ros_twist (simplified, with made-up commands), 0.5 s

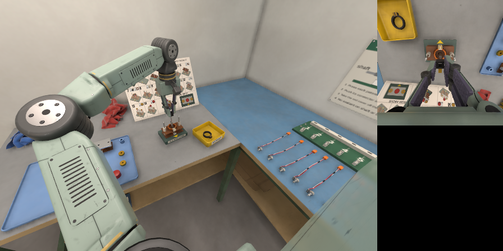R 722 -246 955, 0 0 -100, -3 100 0, 17. Base. Camera 228 -44 1319, 65 -39 -65, -52 -86 0

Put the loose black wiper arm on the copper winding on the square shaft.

twist: {linear: {x: 0.000, y: -0.001, z: -0.043}, angular: {x: 0.00, y: 0.00, z: 0.00}}
gripper: {position: 0.000}
cmd_vel: {linear: {x: 0.000, y: 0.000}, angular: {z: 0.000}}
